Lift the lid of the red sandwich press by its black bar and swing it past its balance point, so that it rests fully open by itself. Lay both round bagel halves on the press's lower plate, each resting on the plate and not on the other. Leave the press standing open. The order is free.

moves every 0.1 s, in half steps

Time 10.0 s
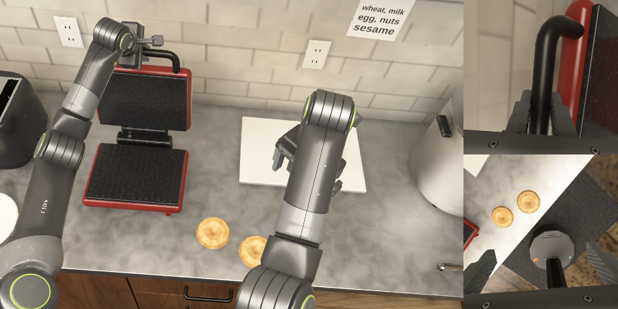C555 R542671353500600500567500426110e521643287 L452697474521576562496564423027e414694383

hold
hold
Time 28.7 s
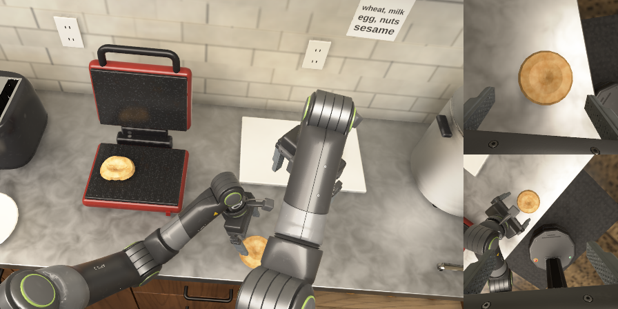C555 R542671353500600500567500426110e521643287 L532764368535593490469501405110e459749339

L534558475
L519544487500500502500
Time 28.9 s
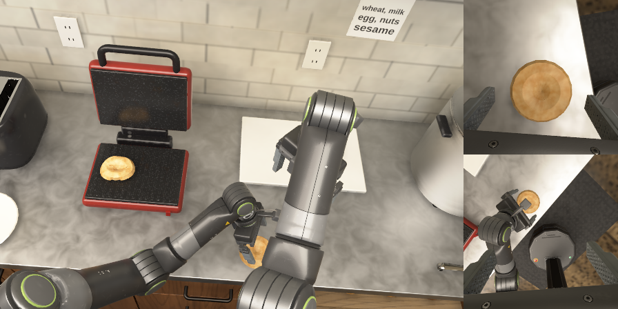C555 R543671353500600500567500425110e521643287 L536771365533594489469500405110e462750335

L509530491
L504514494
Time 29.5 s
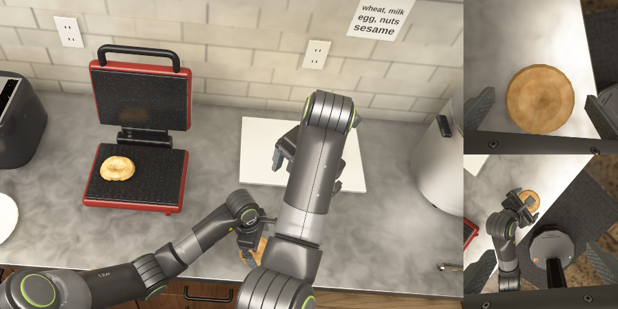C555 R542671353500600500567500426110e521643287 L538776364532594489469500405110e462751333

L498528496
L500530496
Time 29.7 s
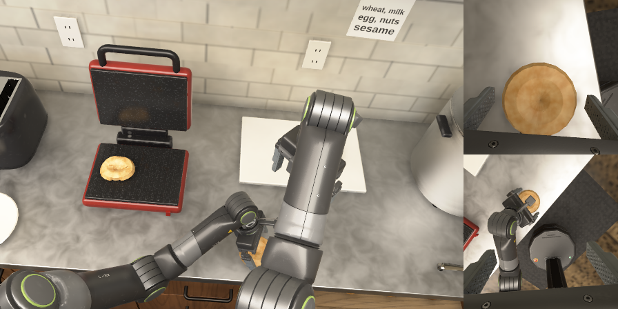C555 R542671353500600500567500426110e521643287 L537779364532594489469500405110e462751332

L500524496
L500518496
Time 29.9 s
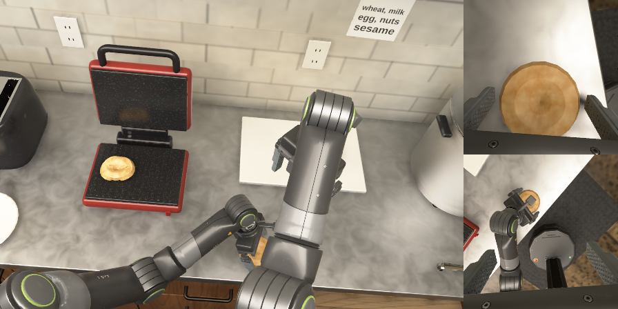C555 R542671353500600500567500426110e521643287 L537782364532594489469500405110e461752331

L500510496
hold
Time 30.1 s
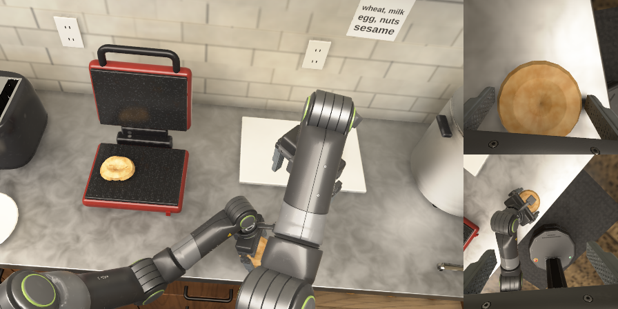C555 R542671353500600500567500426110e521643287 L537784364532594489469500405110e461752331

hold
L500500496500500500460
hold
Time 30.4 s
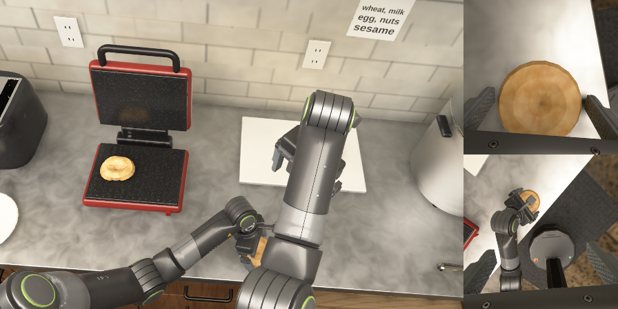C555 R542671353500600500567500426110e521643287 L537784364532594489469500405110e461752331

hold
hold
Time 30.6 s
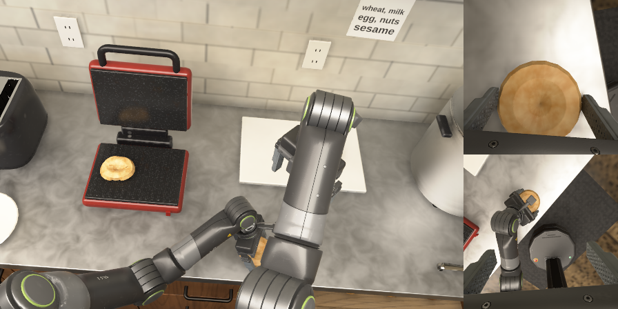C555 R542671353500600500567500426110e521643287 L537784364532594489469500405093e461752331

hold
hold
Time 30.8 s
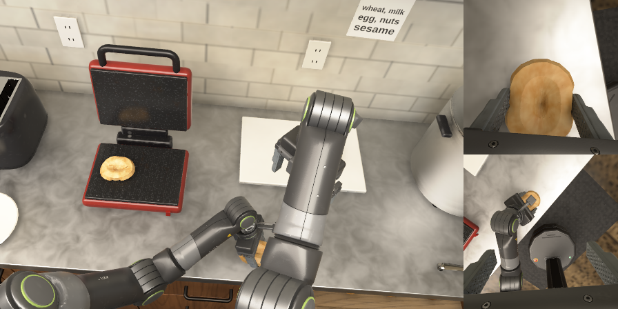C555 R542671353500600500567500426110e521643287 L537784364532594489469500405070e461752331

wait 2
L500498498
L500496498
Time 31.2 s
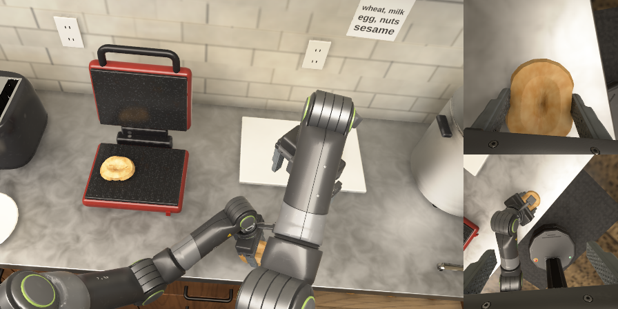C555 R542671353500600500567500426110e521643287 L537784364532594489469500405070e461752331

L500492498500500500490
L500488496500500500490
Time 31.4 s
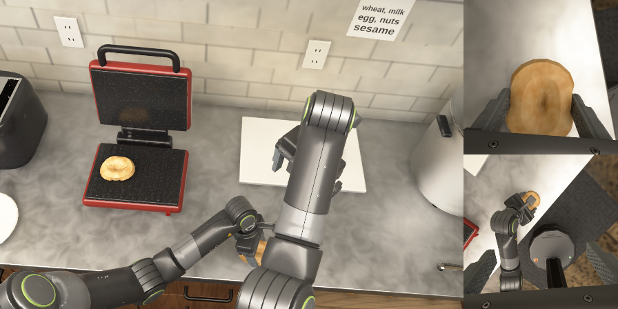C555 R542671353500600499567500426110e521643287 L537783364532594489469500405070e461752331

L500488496500500500490
hold
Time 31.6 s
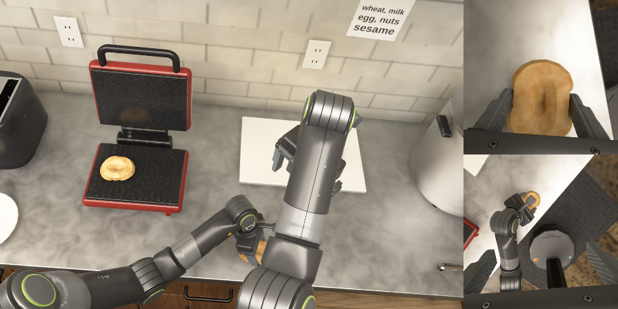C555 R542671353500600500567500426110e521643287 L538782364532594489469500405061e461752331

L498496496500500500494
L498498496500500500490
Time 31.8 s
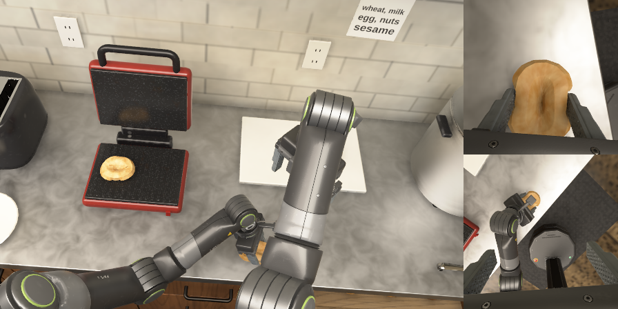C555 R542671353500600500567500426110e521643287 L537782364532594489469500405061e461752331

L500498498502500500490
L500498498502500500490
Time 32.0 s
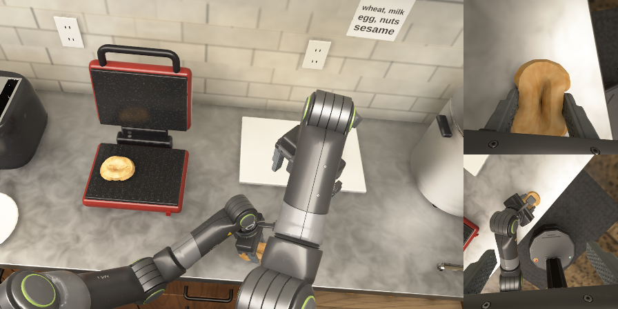C555 R542671353500600500567500426110e521643287 L537782364532594490469500405052e461752331

L500500496500500500490
L500500496500500500490
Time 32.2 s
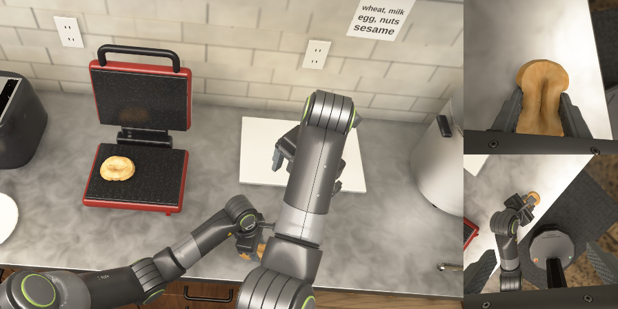C555 R542671353500600500567500426110e521643287 L537782364532594490469500405043e461752331

hold
L500498498500500500497
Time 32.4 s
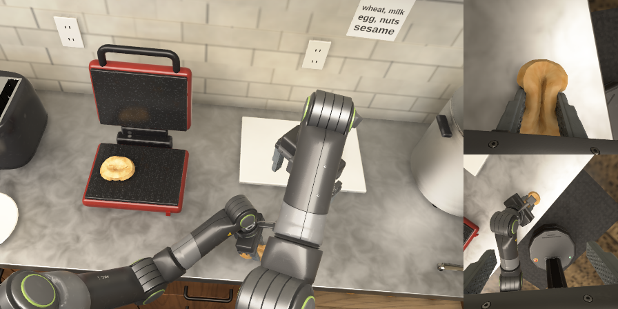C555 R542671353500600500567500426110e521643287 L538782364532594490469500405035e461752331

hold
L498498496
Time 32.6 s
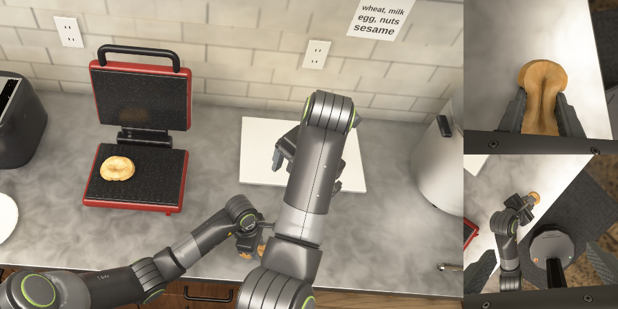C555 R542671353500600500567500426110e521643287 L538782364532594490469500405033e461752331

L498490496
L496478498
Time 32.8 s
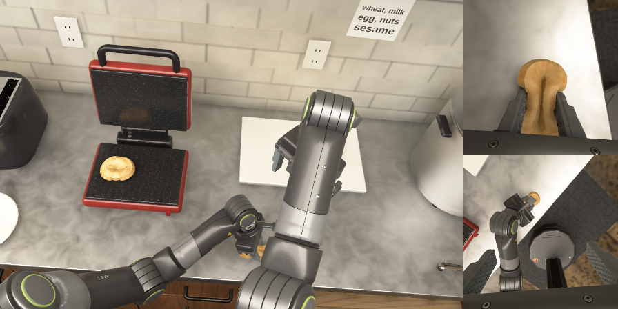C555 R542671353500600500567500426110e521643287 L537781364532594489469500405033e461752331

L494460502
L490448505
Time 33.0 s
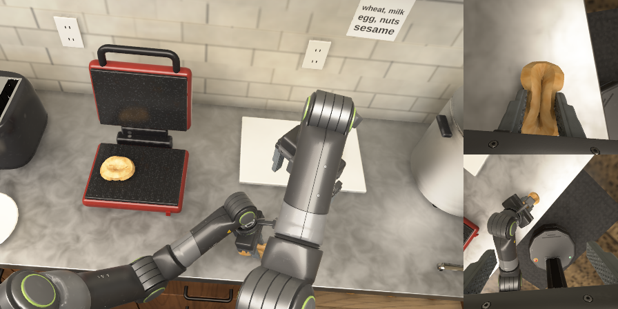C555 R542671353500600499567500426110e521643287 L537777364532594489469500405033e461751332

L479438514
L470434522500500498500
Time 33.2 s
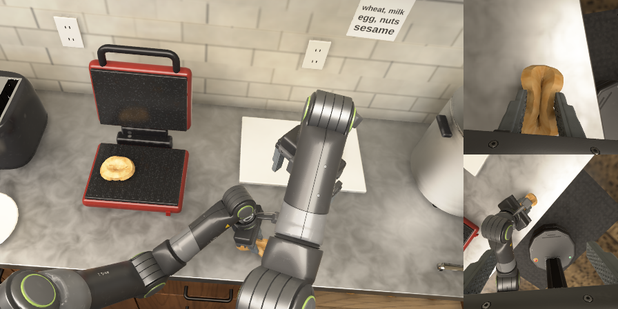C555 R542671353500600500567500426110e521643287 L535771366532594490469500405033e461750335

L464440527500500494500
L462452525499500492500
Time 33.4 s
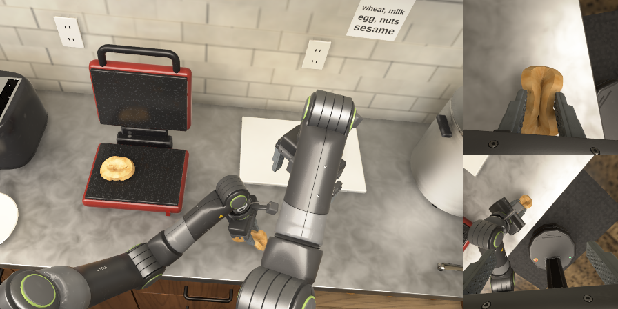C555 R542671353500600500567500426110e521643287 L531764369534593490469501405033e458749340

L469466518499500492500
L481478511500500494500
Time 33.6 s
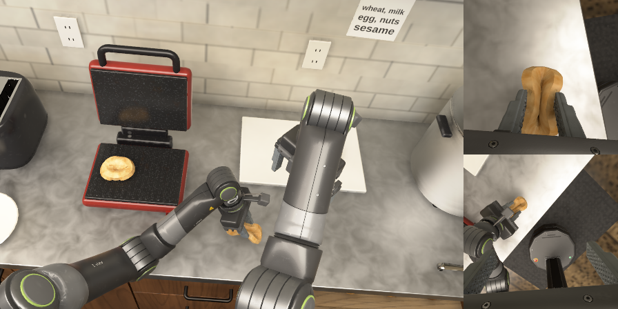C555 R542671353500600499567500426110e521643287 L527760372538592490469502405033e454748344

L492488505
hold
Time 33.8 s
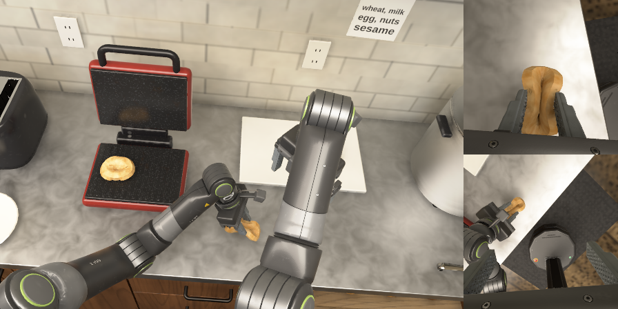C555 R542671353500600500567500426110e521643287 L526759373539592489469502405033e453748345

hold
hold
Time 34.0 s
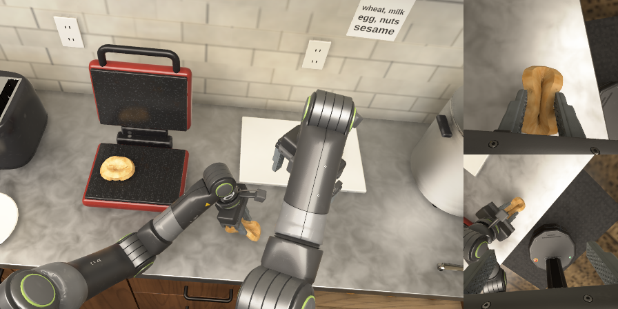C555 R542671353500600500567500426110e521643287 L526759373538592489469502405033e453748345

hold
L486496505
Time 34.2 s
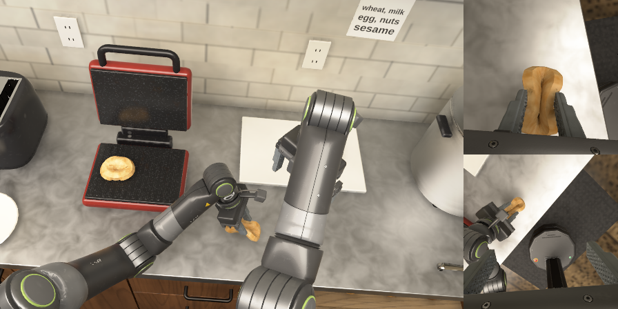C555 R542671353500600500567500426110e521643287 L526759373538592489469502405033e453748345

L475496514
L458496527
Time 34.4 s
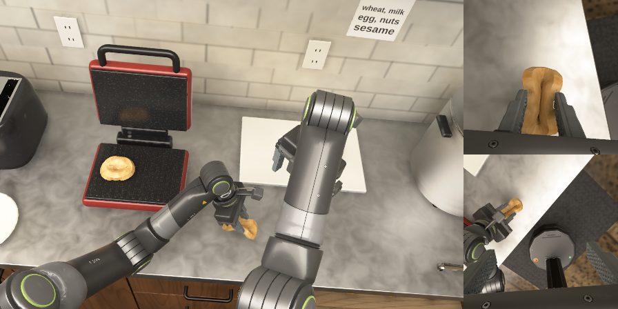C555 R542671353500600500567500426110e521643287 L523759375538592489469502405033e450748347

L443494538500500502500
L427494551
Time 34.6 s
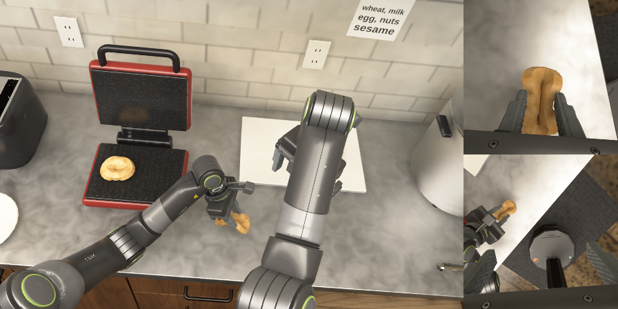C555 R542671353500600500567500426110e521643287 L517758379538592489469502405033e444747351

L418494558500500502500
L414492560500500504500
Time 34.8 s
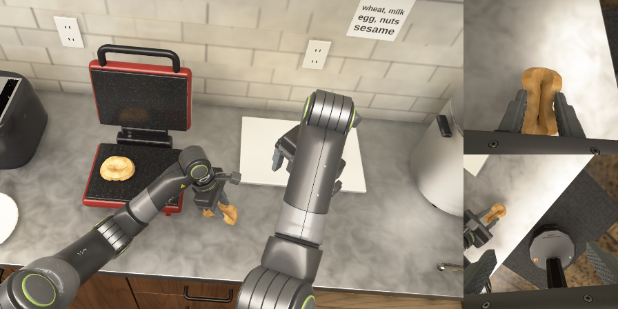C555 R542671353500600500567500426110e521643287 L508758386537592490469502405033e435745357

L412492560
L412492560500500502500
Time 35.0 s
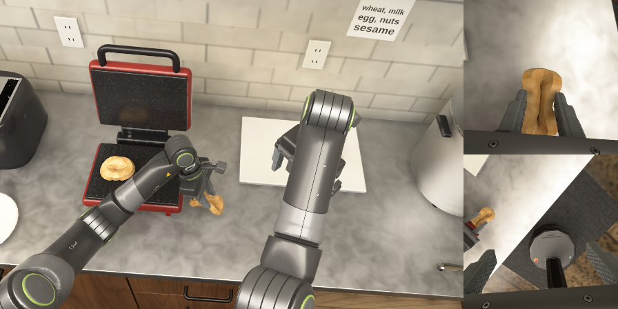C555 R542671353500600500567500426110e521643287 L498757393536593489469501405033e426741362

L412492562500500502500
L412492562500500504500
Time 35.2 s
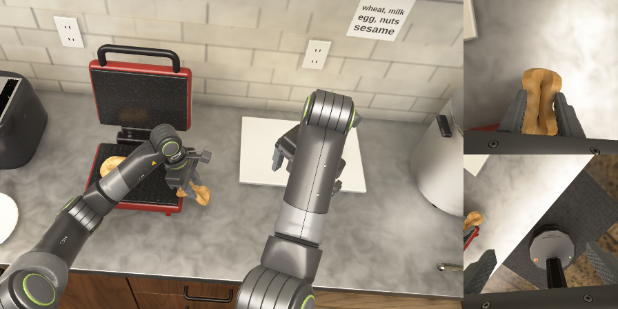C555 R542671353500600500567500426110e521643287 L488757401535593489469501405033e416737366

L412492560
L414494560500500502500
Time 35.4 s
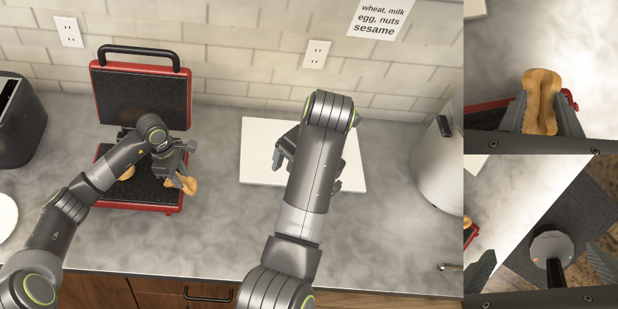C555 R542671353500600500567500426110e521643287 L478756408534593489469500405033e408732368

L416496558502500504500
L429512547
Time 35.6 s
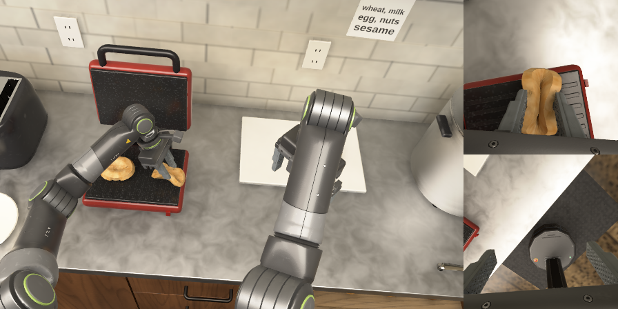C555 R542671353500600500567500426110e521643287 L469756415533594489469500405033e402727370

L446528534
L469532520
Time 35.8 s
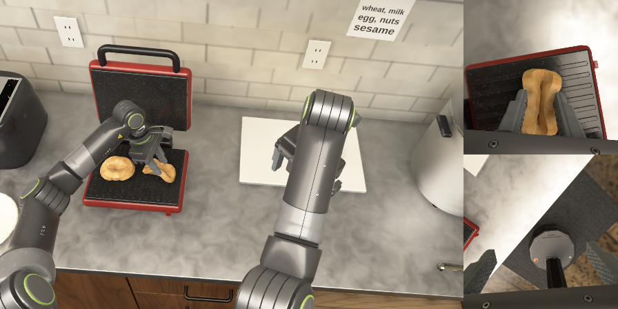C555 R542671353500600500567500426110e521643287 L462759419533594490469500405033e399726370

L486526507
L496514500
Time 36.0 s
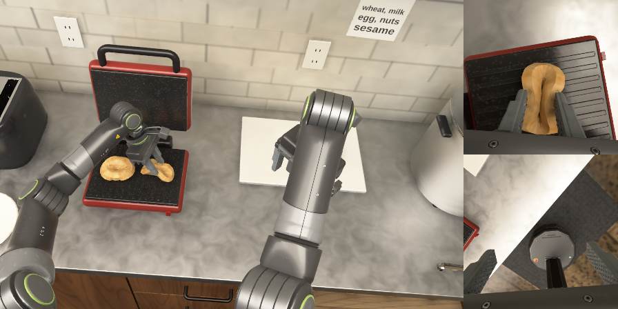C555 R542671353500600500567500426110e521643287 L461762421533594490469500405033e399726369

hold
hold
